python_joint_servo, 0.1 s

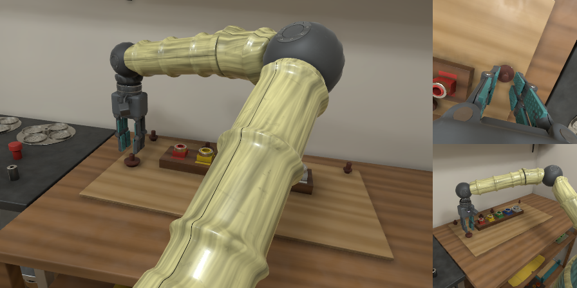R joints 124 19 64 90 -57 -78 63, 757 34 79, -1 0 -100, 5 100 0, 31. Torso joints 414. Base. Camera 15 -314 461, 90 13 -42, 18 -98 7
arm.servo_j([2.161, 0.336, 1.118, 1.574, -0.999, -1.370, 1.095])
arm.gripper.move(0.031)
torso.move(0.414)
base.move(0.000, 0.000, 0.000)

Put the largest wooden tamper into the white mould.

arm.servo_j([2.155, 0.336, 1.110, 1.580, -1.004, -1.357, 1.097])
